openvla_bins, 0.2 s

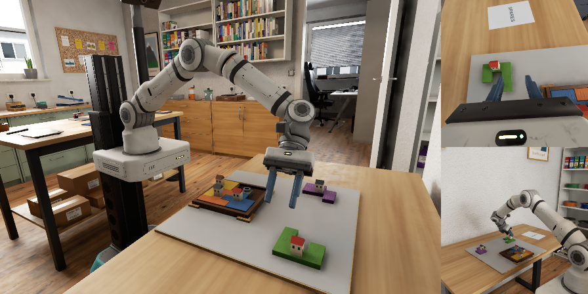R 138 122 568, -30 90 -32, -86 -11 50, 46. Base. Camera 368, -4 -96 -27

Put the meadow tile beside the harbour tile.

141 134 104 126 127 129 107 128 128 128
